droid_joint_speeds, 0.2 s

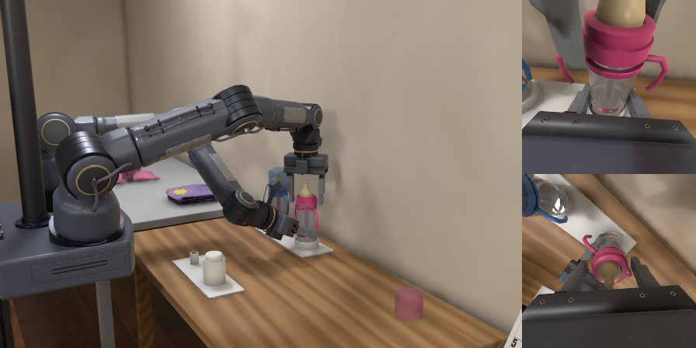R joints -1 74 36 43 126 -81 -15, 654 -78 144, 0 0 -100, 70 -71 0, 70. L joints -6 92 33 75 27 -66 120, 655 -81 51, 90 0 -44, 1 -100 1, 54. Torso joints 578. Base. Camera -165 -1463 595, 43 87 -23, 89 -45 -2

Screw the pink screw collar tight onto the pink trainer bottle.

[0.06, 0.05, 0.21, -0.01, -0.20, -0.07, -1.78, 0.36, 0.00, 0.00, 0.00, 0.00, 0.00, 0.00, 0.00, 0.56, 0.000, 0.000, 0.000, 0.00]
